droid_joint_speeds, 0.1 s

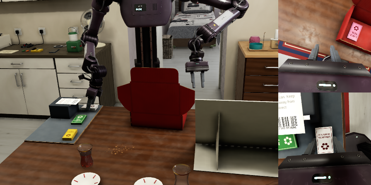R joints -21 24 -2 101 -39 -85 152, 292 -340 30, -8 -33 -94, -97 23 0, 49. L joints 30 69 -70 123 -37 -49 111, 388 231 146, 44 -1 -90, -1 -100 0, 34. Torso joints 852. Base. Camera 1788 -89 658, -93 1 -35, 3 100 -5

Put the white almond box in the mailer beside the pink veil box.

[-0.08, -0.22, 0.19, 0.40, -0.18, -0.31, -0.27, 0.58, 0.00, 0.00, 0.00, 0.00, 0.00, 0.00, 0.00, 0.69, 0.000, 0.000, 0.000, 0.00]
